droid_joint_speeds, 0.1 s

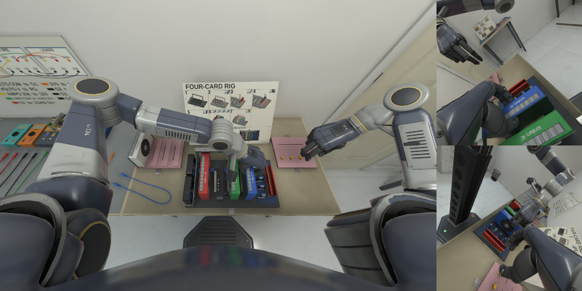R joints -100 -65 114 95 105 -112 -80, 345 -334 206, 1 0 -100, -18 98 0, 38, tips 15 20 124, 24 73 126, 7 73 126, -10 40 66, -21 39 60. L joints 10 87 -107 102 82 -37 4, 318 -123 127, -1 0 -100, 2 100 0, 28, tips 16 -24 124, 24 -67 125, 5 -67 125, -11 -44 56, -20 -37 58. Torso joints 620. Base. Head 0 57. Camera 102 -2 648, 54 0 -84, 0 -100 0

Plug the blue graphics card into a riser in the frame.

[0.00, 0.00, 0.00, 0.00, 0.00, 0.00, 0.00, 0.60, 0.000, 0.000, 0.000, 0.000, 0.000, 0.000, 0.000, 0.000, 0.000, 0.000, 0.000, 0.000, 0.000, 0.000, 0.000, -0.02, -0.04, -0.04, -0.01, -0.08, 0.03, 0.04, 0.86, 0.000, 0.000, 0.000, 0.000, 0.000, 0.000, 0.000, 0.000, 0.000, 0.000, 0.000, 0.000, 0.000, 0.000, 0.000, -0.001, 0.000, 0.000, 0.00, 0.00, 0.00]
